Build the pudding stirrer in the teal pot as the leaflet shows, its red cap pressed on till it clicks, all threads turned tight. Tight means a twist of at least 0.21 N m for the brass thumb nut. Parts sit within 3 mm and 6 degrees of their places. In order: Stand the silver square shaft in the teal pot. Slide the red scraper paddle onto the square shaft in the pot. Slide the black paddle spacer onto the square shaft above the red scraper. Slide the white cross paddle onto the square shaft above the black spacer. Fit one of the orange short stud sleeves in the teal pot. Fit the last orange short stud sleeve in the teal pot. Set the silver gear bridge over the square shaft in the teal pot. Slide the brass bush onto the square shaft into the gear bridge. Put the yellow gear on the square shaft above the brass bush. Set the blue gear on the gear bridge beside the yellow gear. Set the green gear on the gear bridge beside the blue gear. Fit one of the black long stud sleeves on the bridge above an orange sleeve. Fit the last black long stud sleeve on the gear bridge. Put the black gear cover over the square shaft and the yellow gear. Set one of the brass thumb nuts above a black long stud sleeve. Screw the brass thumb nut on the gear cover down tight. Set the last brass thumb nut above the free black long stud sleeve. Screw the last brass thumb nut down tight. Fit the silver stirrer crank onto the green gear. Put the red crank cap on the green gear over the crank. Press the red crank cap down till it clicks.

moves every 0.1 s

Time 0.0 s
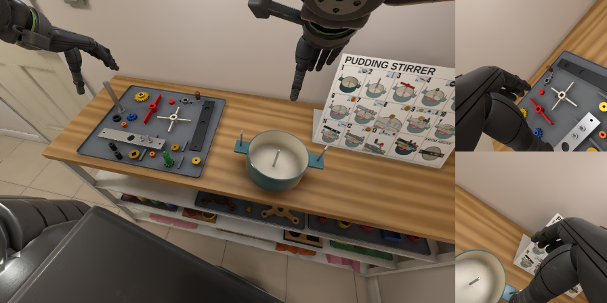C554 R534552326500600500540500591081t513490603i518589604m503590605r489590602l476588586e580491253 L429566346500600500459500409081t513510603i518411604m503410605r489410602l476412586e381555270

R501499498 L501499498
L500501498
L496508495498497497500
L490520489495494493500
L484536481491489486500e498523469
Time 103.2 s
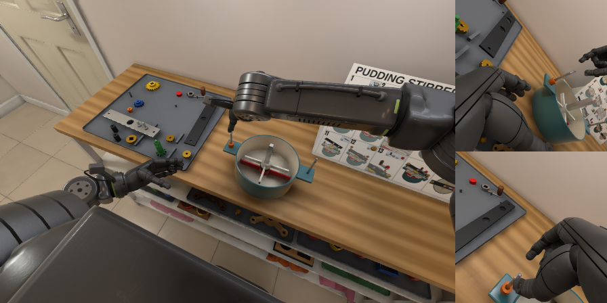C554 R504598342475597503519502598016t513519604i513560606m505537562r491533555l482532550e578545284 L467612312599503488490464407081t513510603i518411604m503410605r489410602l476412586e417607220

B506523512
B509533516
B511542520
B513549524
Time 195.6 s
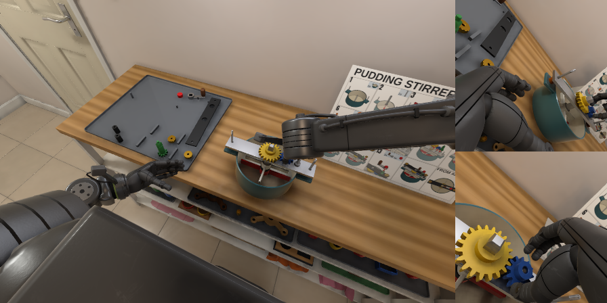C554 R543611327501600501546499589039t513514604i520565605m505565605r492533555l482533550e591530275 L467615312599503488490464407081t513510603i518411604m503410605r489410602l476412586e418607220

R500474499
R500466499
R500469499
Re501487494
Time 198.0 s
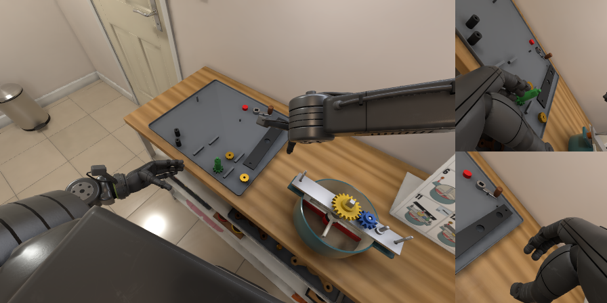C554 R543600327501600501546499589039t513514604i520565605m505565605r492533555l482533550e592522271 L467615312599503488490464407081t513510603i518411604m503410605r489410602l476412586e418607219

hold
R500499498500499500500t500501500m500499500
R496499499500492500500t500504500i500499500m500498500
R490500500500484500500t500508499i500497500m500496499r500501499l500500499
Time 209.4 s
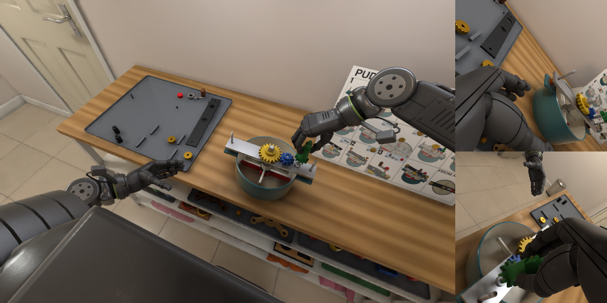C554 R550599321499600498401499511013t512525604i520552604m505551605r491536547l482535543e612557259 L467614312599503488490464407081t513510603i518411604m503410605r489410602l476412586e417607220

hold
hold
hold
R500501499502503499500
R501502499504506498500
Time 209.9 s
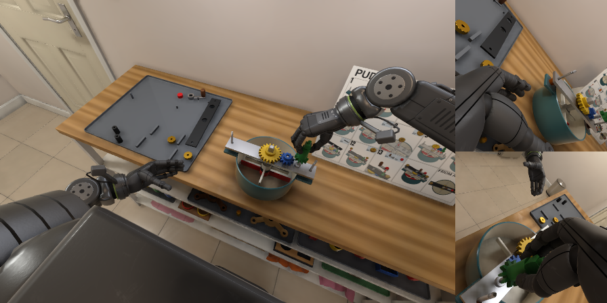C554 R550599322499600498401499512013t512525604i520552604m505551605r491536547l482535543e612557259 L467614312599503488490464407081t513510603i518411604m503410605r489410602l476412586e417607220

R501503499504506498500
R501503498
R500504498
R500505499
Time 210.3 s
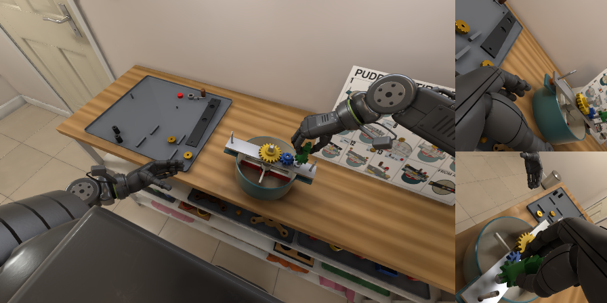C554 R550601322501600502401500517013t512525604i520552604m505551605r491536547l482535543e613557257 L467614312599503488490464407081t513510603i518411604m503410605r489410602l476412586e417607220

hold
hold
hold
Rt502514495i499493498
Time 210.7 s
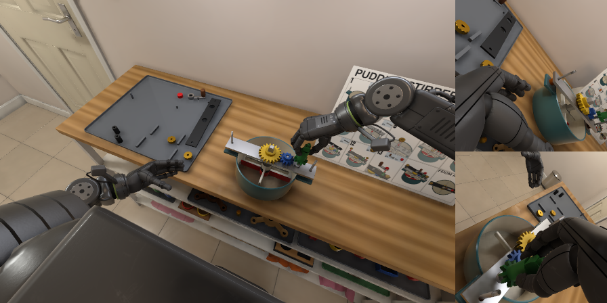C554 R550602322501600502401500517013t512525604i520552604m505551605r491536547l482535543e613558257 L467614312599503488490464407081t513510603i518411604m503410605r489410602l476412586e417607220

hold
R500500499
R500502498501499499500
R500504498501498498500
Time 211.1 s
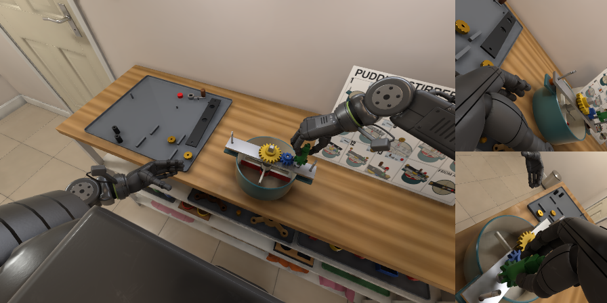C554 R550602322501600502401501517013t512526604i520552605m505551605r491536547l482535543e613558257 L467614312599503488490464407081t513510603i518411604m503410605r489410602l476412586e417607220

R500505498
R500507499
R500508499
R500508499
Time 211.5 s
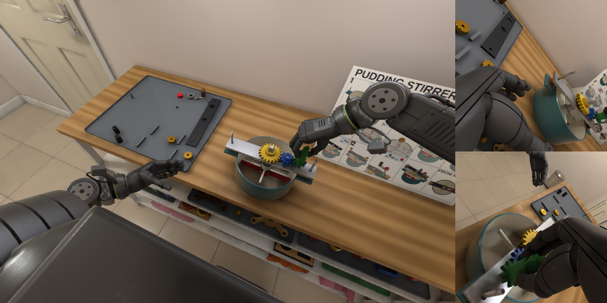C554 R550604322502600502401502515013t512526604i520552605m505551605r491536547l482535543e613559258 L467615312599503488490464407081t513510603i518411604m503410605r489410602l476412586e417607220

R500506499
R500505499
hold
hold
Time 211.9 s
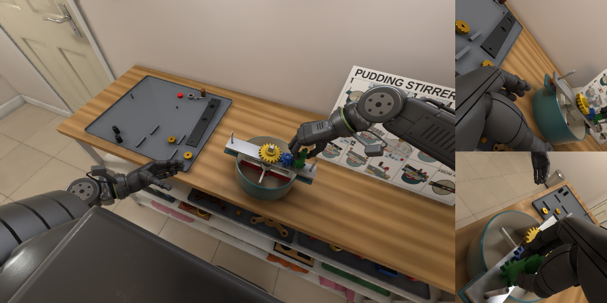C554 R550606322502600502401502515013t512526604i520552605m505551605r491536547l482535543e613560258 L467614312599503488490464407081t513510603i518411604m503410605r489410602l476412586e417607220

hold
hold
Rt501507498i499496499m500497499
Rt501500500i500499500m500499500
Rt500499500i500501500m500501500
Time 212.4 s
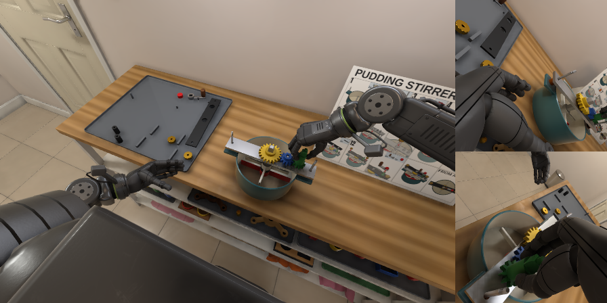C554 R550607322502600502401502515016t513524604i520553605m505552605r491536547l482535543e613560258 L467614312599503488490464407081t513510603i518411604m503410605r489410602l476412586e417607220

Rt500499500i500502500m500502500
Rt500499500i500502500m500503500
Rt500498500i500503500m500503500
Rt500492500i500508500m500509500r500500502l500499503
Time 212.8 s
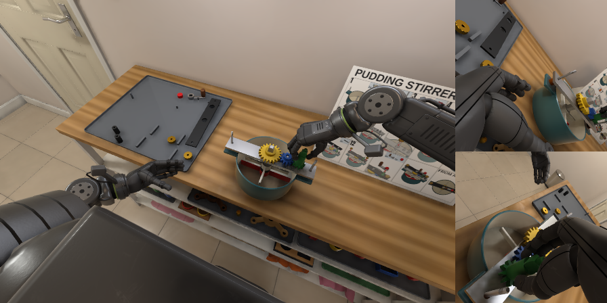C554 R550607322502600502401502515021t512523604i520556605m505555605r491536547l482535543e613560258 L467614312599503488490464407081t513510603i518411604m503410605r489410602l476412586e417607220

Rt500492500m500509500r500499503
Ri500506500r500498506l501498505
Rr500499503l500500503
Rl500500501
Rr500500502l500500501
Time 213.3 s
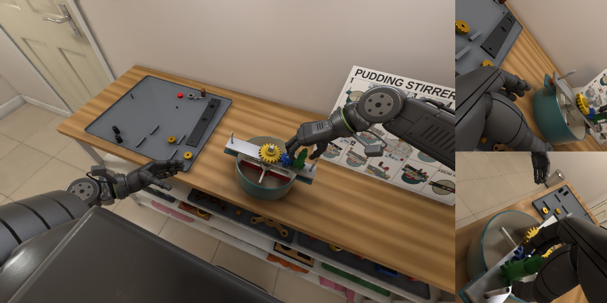C554 R550607322502600502401502515036t512515604i520564605m505563605r491534552l481534548e613560258 L467614312599503488490464407081t513510603i518411604m503410605r489410602l476412586e417607220

R500493498r500500503
R500481498r500500502
R500468499r500500502l500500501
R500460499e501478502
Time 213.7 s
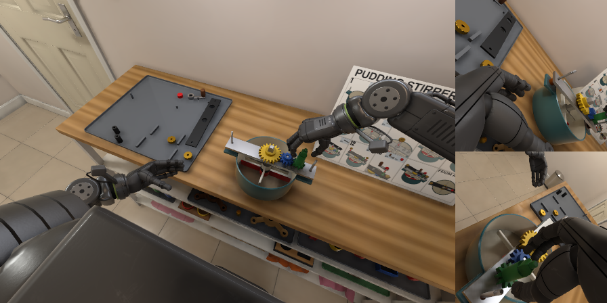C554 R550600322502600502401502515036t512515604i520564605m505564605r492534555l481533549e613556258 L467614312599503488490464407081t513510603i518411604m503410605r489410602l476412586e417607220

R500464499e501481501
R500478499l501500501
R500491499
hold
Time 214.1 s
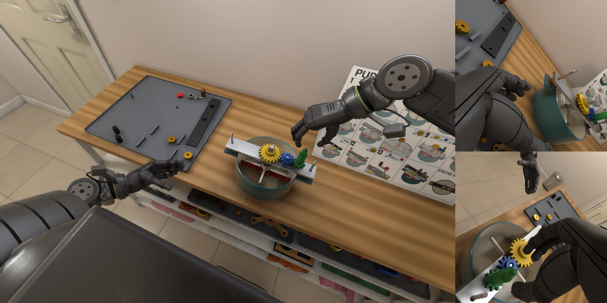C554 R551592322502600502401502515036t512515604i520564605m505564605r492534556l482533550e613553258 L467614312599503488490464407081t513510603i518411604m503410605r489410602l476412586e417607220

R500499499l500499500
hold
B501502501
B503510505
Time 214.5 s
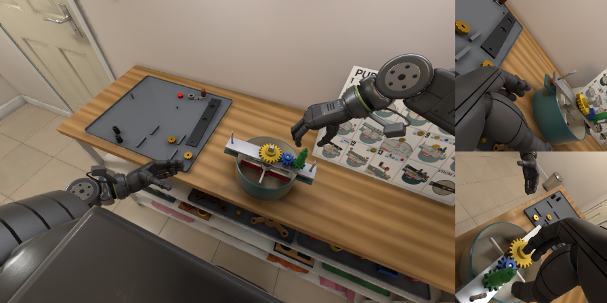C554 R550592322502600502401502515036t512515604i520564605m505564605r492534556l482533550e613553258 L466614312599503488490464407081t513510603i518411604m503410605r489410602l476412586e417607220

B506521510
B508532516
B511541521
B513550525
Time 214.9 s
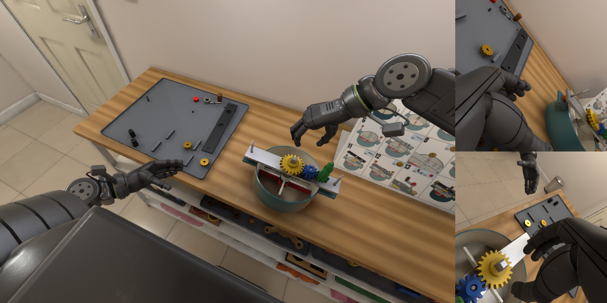C554 R550592322502600502401502515036t512515604i520564605m505564605r492534556l482532550e615553256 L466614312599503488490464407081t513510603i518411604m503410605r489410602l476412586e419607219

B515557528
B516561530
B516564532
B516565533
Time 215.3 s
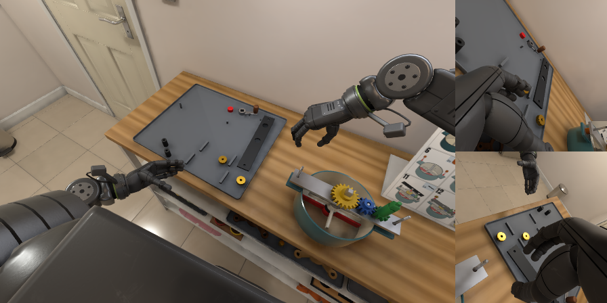C554 R550592321502600502401502515036t512515604i520564605m505564605r492534556l482532550e613553258 L467614311599503488490464407081t513510603i518411604m503410605r489410602l476412586e417607219

B516565533
B516562531
B515557528
B513550525
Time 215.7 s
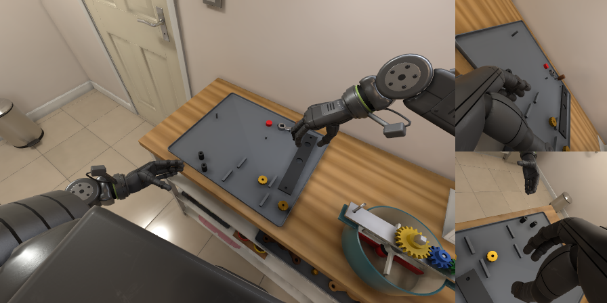C554 R551592321503600502401502515036t512515604i520564605m505564605r492534556l482532550e614553257 L467615311599503488490464407081t513510603i518411604m503410605r489410602l476412586e418607219

B511541521
B508532516
B506522511
B503511505
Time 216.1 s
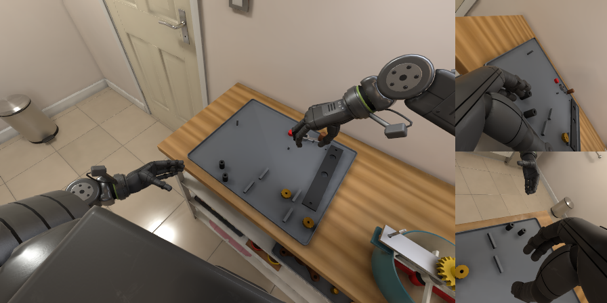C554 R551592321503600502401502515036t512515604i520564605m505564605r492534556l482532550e615553256 L467615311599503488490464407081t513510603i518411604m503410605r489410602l476412586e419607218

hold
hold
hold
hold
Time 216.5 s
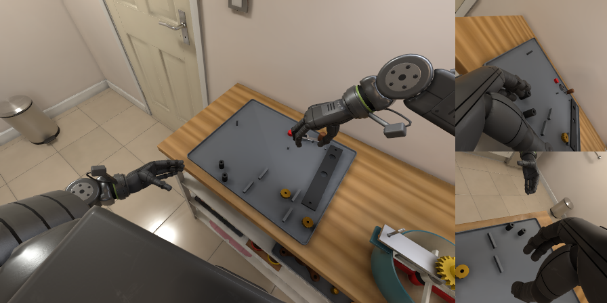C554 R550592322502600502401502515036t512515604i520564605m505564605r492534556l482532550e613553258 L466614312599503488490464407081t513510603i518411604m503410605r489410602l476412586e417607220

hold
hold
hold
hold
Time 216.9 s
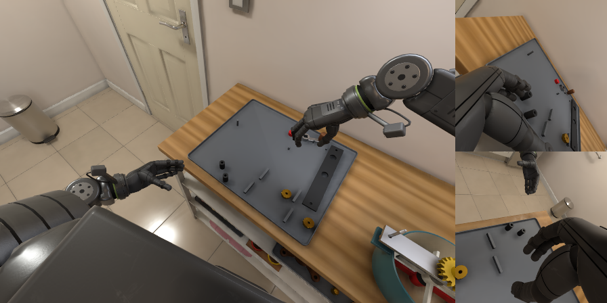C554 R550592322502600502401502515036t512515604i520564605m505564605r492534556l482532550e613553258 L467615312599503488490464407081t513510603i518411604m503410605r489410602l476412586e417607220

R488499502500505500500t500501500m500499500
R473500506500511501500t501505500i499497500m500497499r500500499
R455500511500516501500t500502500i499498500m500498500r500499500
R444502514499518501500t500504500i499498500m500498500r500500499
